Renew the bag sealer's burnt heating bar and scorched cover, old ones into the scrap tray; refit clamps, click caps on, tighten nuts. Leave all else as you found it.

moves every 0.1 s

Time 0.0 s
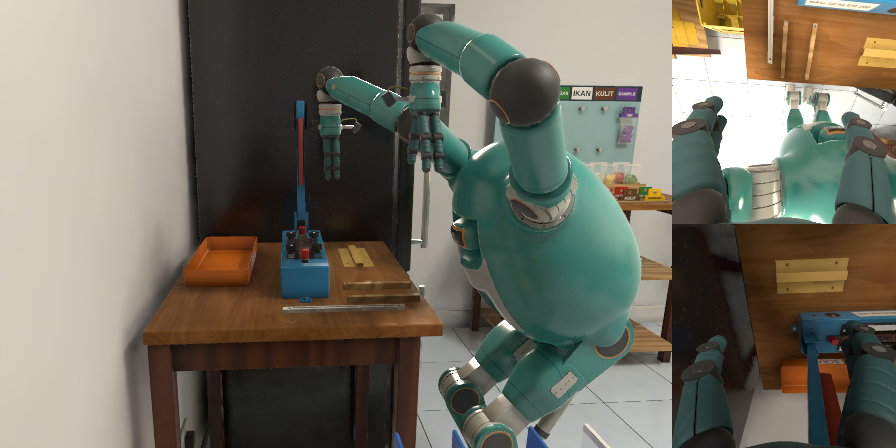C512 R496541596500600500511500401126t500425646i512574647m488574647e546509548 L542524502500600501488499599126t500575645i512426647m488426647e566495437

hold
R500497500e495506500 L501497500e493503500
R501489500e488512501 L501490500e483505501
R501481500500500501500e489504502 L500481501500500501500e478502503
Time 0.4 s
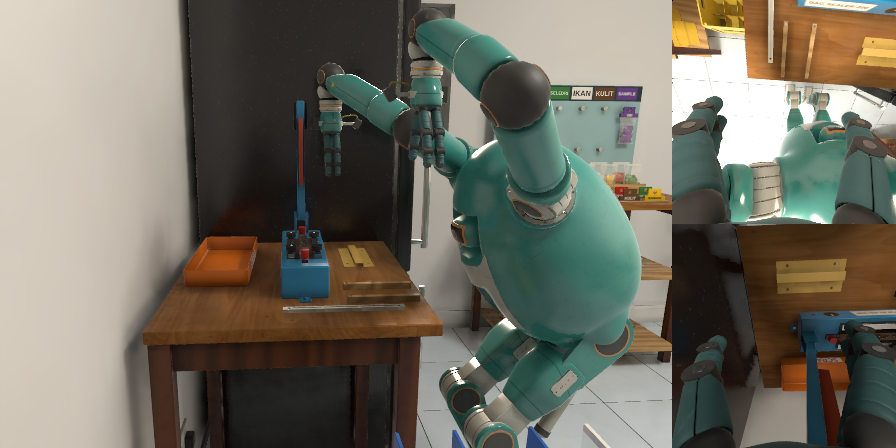C512 R496538596500600500511500401126t500425646i512574647m488574647e544511548 L542521502499600501488499599126t500575645i512426647m488426647e563496437

R500475500e495488503 L500475501e480495506
R501471500e500477504 L501472500e490486505
R501474500e501476504 L501474500e499481503
R500480500e501480503 L500480500e502481502
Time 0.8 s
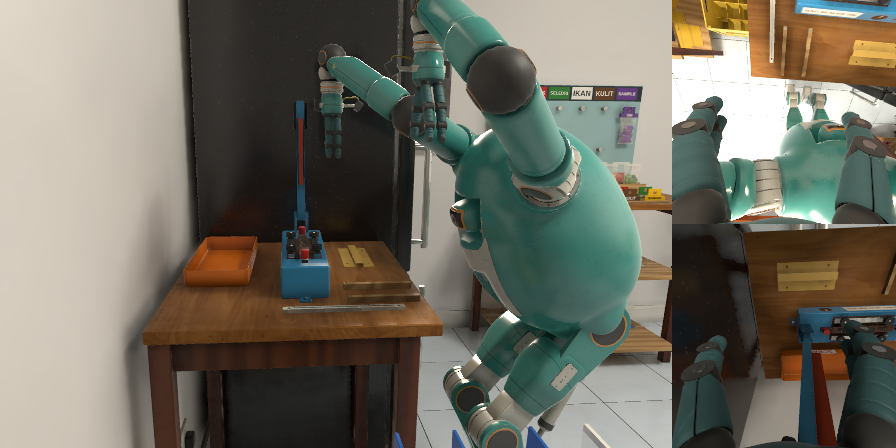C512 R496527596499600500512500401126t500425646i512574647m488574647e543504549 L543510502498600501488499599126t500575645i512426647m488426647e558491439

R498486500e501484502 L499486500e503483500
R498494500500500499500e502488500 L498493500500500499500e504487498
R499501500 L498499500
L499502499
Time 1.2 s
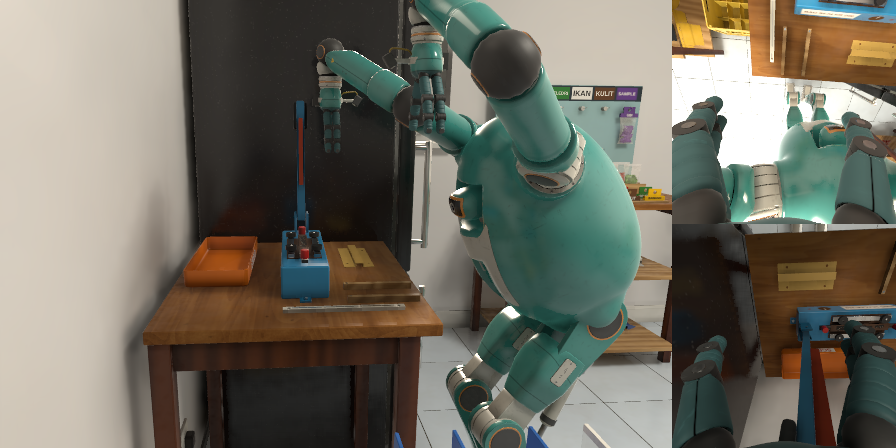C512 R496525596500600500512500401126t500425646i512574647m488574647e543499549 L542507502500600501488499599126t500575645i512426647m488426647e559485439

hold
hold
L499501500500502500500t500499500i500501500m500501500
R501495501503500500500 L491511500500513500500t500491500i500509500m500509500e502500498
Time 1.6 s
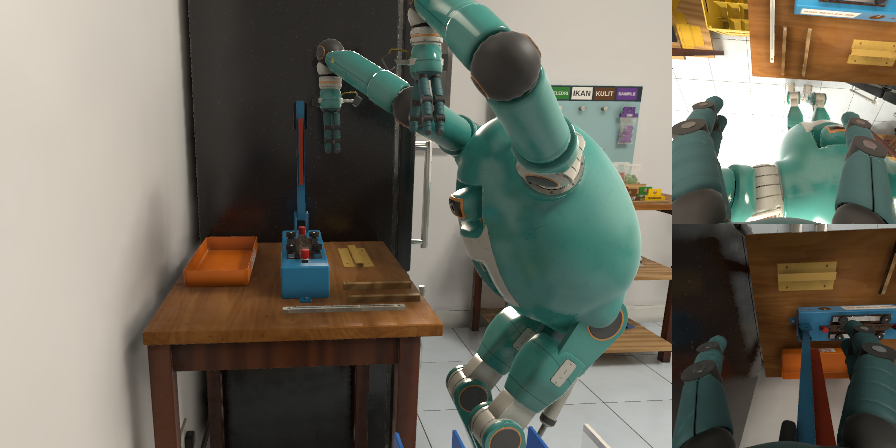C512 R496524596500600500512500401126t500425646i512574647m488574647e543499549 L541508502500600501492499600126t500574646i512427647m488427647e559486438

R502489501508499501500e509494495 L482522500500527500500t500488500i500512500m500512500e503502496
R505477503515499502500e516491492 L474532500500539500500t500489500i500511500m500511500e495511497
R507467504520499503500 L470538500500546500500t500491500i500511500m500511500e489518498
R508462505520500503500e505508494 L472534500500542500500t500493500i500511500m500511500e490516499
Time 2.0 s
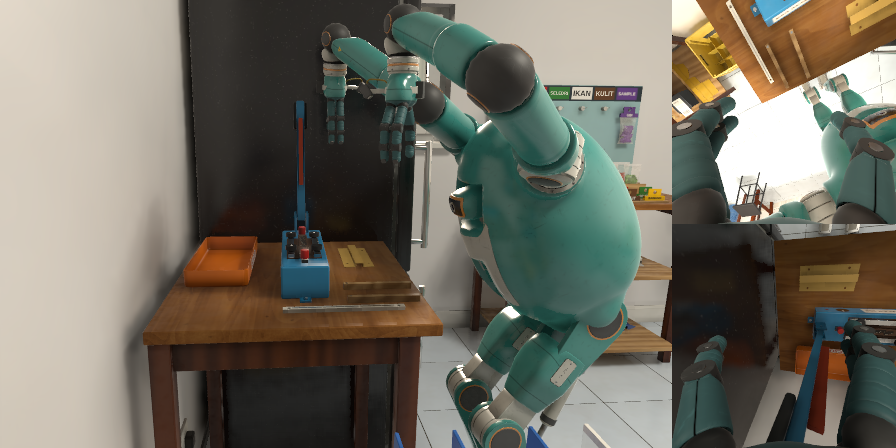C512 R498513598497597523513523404126t500425646i512574647m488574647e549497546 L530522502500600500548500588103t500561646i512441647m488441647e557490437

R509464504518501502500e493517499 L477528500500535501500t500494500i500511500m500511500e492514499
R510466504517501501500e492515500 L479525500500532501500t500494500i500511500m500511500e492514500
R514460504518502502500e500503499 L476529500500536500500t500494500i500511500m500511500
R519451505519504502500 L471536500500544500500t500493500i500511500m500511500
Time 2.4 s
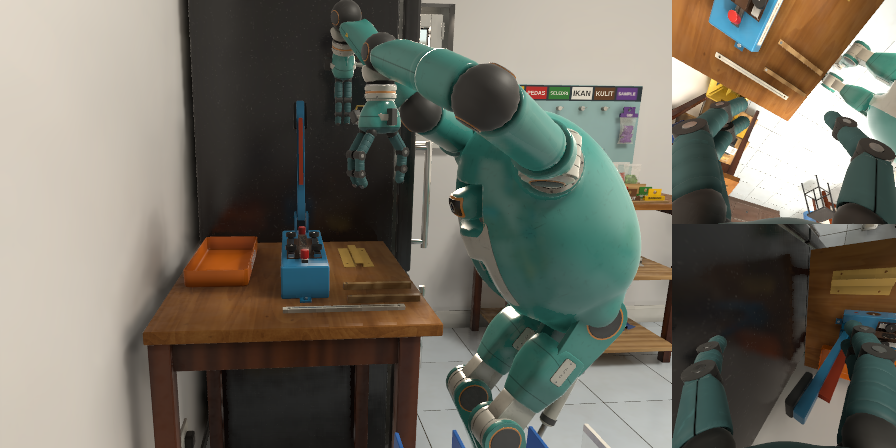C512 R503496600495588548509548413126t500425646i512574647m488574647e547501546 L519534501500600500586500552083t500554646i512454647m488454647e553497438

R523445505519506503500 L467540500501550500500t500492500i500511500m500511500
R526446505518507503500 L466542500501551500500t500491500i500512500m500512500
R531447506516509502500 L467540500500549501500t500491500i500512500m500512500
R535450506514511502500 L470537500500546501500t500491500i500512500m500512500e488521507
